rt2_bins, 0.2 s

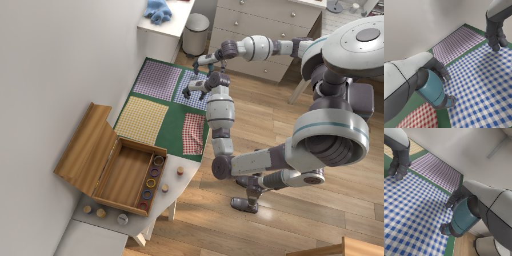R 590 -370 54, 1 1 -100, 100 1 1, 51, tips 21 23 153, 30 93 155, 6 94 154. L 587 -182 54, 0 0 -100, -100 -2 0, 50, tips 22 -22 153, 30 -93 155, 6 -93 154. Base. Camera 440 741 1328, 7 -49 -87, -95 -29 9

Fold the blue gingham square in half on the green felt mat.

0 129 128 122 128 128 128 147 128 128 128 128 128 128 128 128 128 129 127 122 128 128 128 147 128 128 128 128 128 128 128 128 128 128 128 128
